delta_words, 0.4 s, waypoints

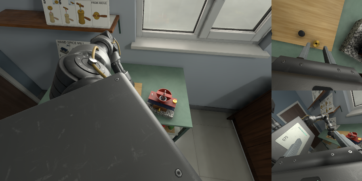R 321 226 -3, -79 7 61, 59 36 72, 110. L -43 767 425, 3 93 36, 100 0 -9, 44. Head 60 54. Camera 828, 0 81 59, 100 0 0

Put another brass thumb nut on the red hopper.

R left 1 tipaway 0 L down 31 away 9 tipaway 0
